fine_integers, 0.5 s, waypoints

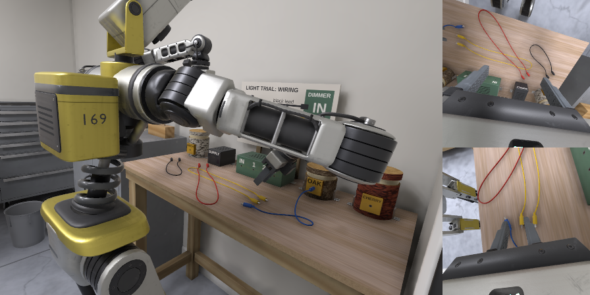R 381 -208 92, 0 58 -82, 100 0 0, 32. L 391 102 305, 0 0 -100, 0 100 0, 110. Base. Camera -266 -571 352, 75 62 -22, 65 -76 7
38089,-20769,9181,-18653,-18738,-5925,3153,39081,10221,30524,-24,31413,-4,11000,0,0,0

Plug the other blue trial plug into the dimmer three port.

34839,-19110,6493,-15315,-21059,-4895,3153,39079,10223,30542,-24,31412,-7,11000,18,-2,5
